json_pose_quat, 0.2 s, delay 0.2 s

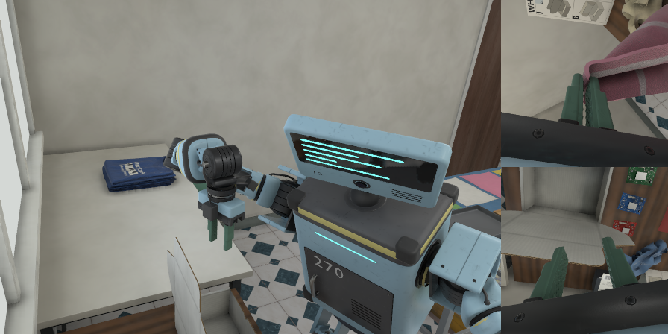R 353 -223 1205, 0 1 -100, 0 100 1, 42. L 592 326 1107, 81 15 -56, -58 27 -77, 5. Base. Camera 928 371 1769, -68 -61 -40, -68 73 6
{"right": {"position": [0.353, -0.223, 1.205], "rotation": [0.001, 0.000, 1.000, 0.005], "gripper": 0.042}, "left": {"position": [0.592, 0.326, 1.107], "rotation": [0.409, -0.562, 0.683, -0.225], "gripper": 0.005}, "base": [0.000, 0.000, 0.000]}

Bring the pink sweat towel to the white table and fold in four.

{"left": {"gripper": 0.007}}
